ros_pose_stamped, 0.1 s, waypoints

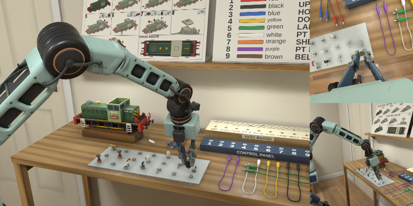R 519 -385 873, 34 0 -94, 0 -100 0, 14. Base. Camera -379 -660 1376, 88 37 -31, 38 -93 -5
pose: {position: {x: 0.5194, y: -0.3854, z: 0.8728}, orientation: {x: -0.985, y: 0.000, z: -0.173, w: 0.002}}
gripper: {position: 0.0143}
base: {forward: 0.0000, left: 0.0000, turn_left: 0.000}

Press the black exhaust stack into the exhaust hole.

pose: {position: {x: 0.5444, y: -0.3345, z: 0.9044}, orientation: {x: -0.985, y: 0.000, z: -0.172, w: 0.001}}
gripper: {position: 0.0004}
base: {forward: 0.0000, left: 0.0003, turn_left: 0.000}
